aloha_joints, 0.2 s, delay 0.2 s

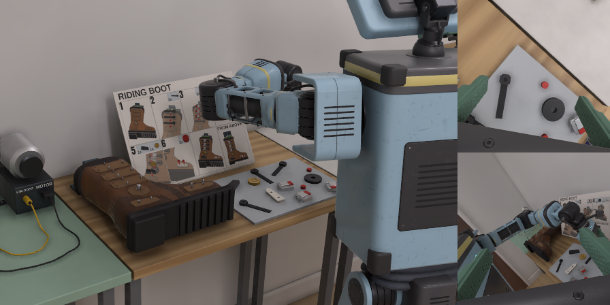R joints 46 48 4 123 -55 70 -3, 343 -204 485, 12 99 -7, 93 -14 -35, 110. L joints 85 32 -83 91 -101 69 18, 520 87 140, 18 -31 -93, -67 -73 12, 110. Torso joints 514. Base. Camera -1331 857 978, 87 -26 -42, -27 -96 5
[1.482, 0.552, -1.450, 1.595, -1.763, 1.202, 0.313, 1.00, 0.799, 0.831, 0.077, 2.139, -0.954, 1.223, -0.049, 1.00, 0.514, 0.000, 0.000, 0.000]

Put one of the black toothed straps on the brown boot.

[1.551, 0.540, -1.573, 1.562, -1.798, 1.193, 0.342, 1.00, 0.802, 0.832, 0.079, 2.141, -0.953, 1.223, -0.048, 1.00, 0.513, 0.000, 0.000, 0.000]
